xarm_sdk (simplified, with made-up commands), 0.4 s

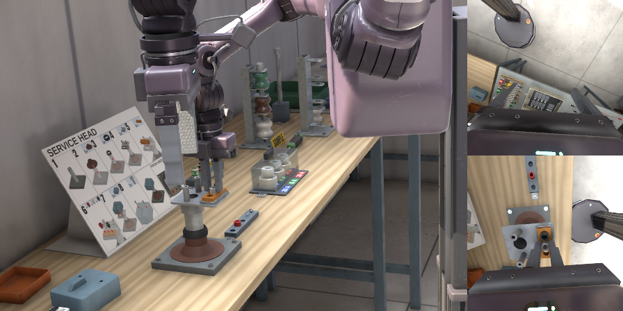R 400 -301 1005, 0 0 -100, -95 31 0, 17. L 330 440 1307, 0 0 -100, 0 100 0, 110. Base. Camera 168 1335 1590, 11 -95 -30, -99 -9 -8
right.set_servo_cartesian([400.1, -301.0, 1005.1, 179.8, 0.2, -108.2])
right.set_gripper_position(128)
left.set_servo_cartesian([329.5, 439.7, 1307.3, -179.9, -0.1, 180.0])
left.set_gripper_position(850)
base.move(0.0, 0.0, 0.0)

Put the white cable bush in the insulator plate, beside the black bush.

right.set_servo_cartesian([399.4, -300.6, 993.1, 179.9, 0.2, -108.3])
right.set_gripper_position(0)
left.set_servo_cartesian([329.2, 440.6, 1306.9, -179.9, -0.2, 180.0])
